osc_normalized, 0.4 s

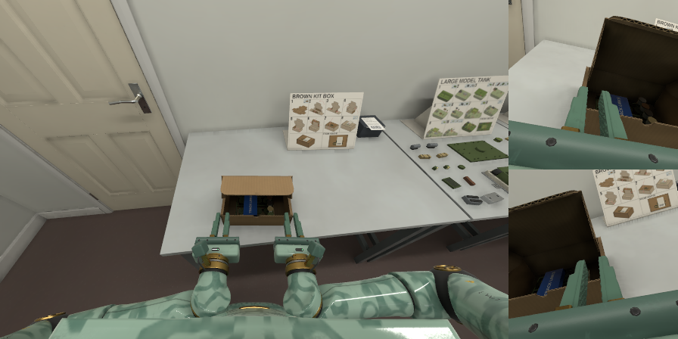R 360 -109 926, 99 -2 -16, -2 -100 -3, 16. L 362 95 921, 99 1 -15, 1 -100 0, 16. Base. Head 0 49. Camera 134 0 1400, 66 0 -75, 0 -100 0

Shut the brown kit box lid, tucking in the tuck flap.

[0.050, -0.132, 0.069, -0.153, 0.250, 0.139, 0.41, 0.080, 0.256, 0.031, 0.013, 0.320, 0.000, -0.03, 0.000, 0.000, 0.000, 0.000, 0.000]
